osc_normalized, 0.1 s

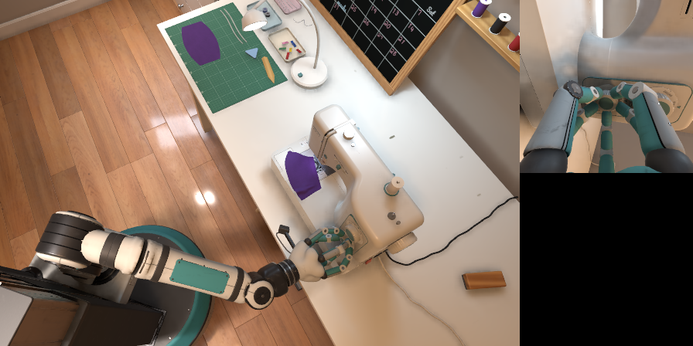R 276 -685 133, 70 -69 -18, -48 -65 59, 30, tips 0 -22 145, 22 -7 146, 14 19 145, -13 19 146, -21 -6 145. Camera 32 -557 1023, 38 13 -92, 29 -96 -2

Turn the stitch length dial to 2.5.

[-0.004, 0.000, 0.000, 0.000, 0.000, 0.000, 0.81, 0.000, 0.011, -0.002, -0.009, 0.005, -0.002, -0.007, -0.008, -0.005, 0.010, -0.009, -0.005, 0.000, 0.000, 0.000]
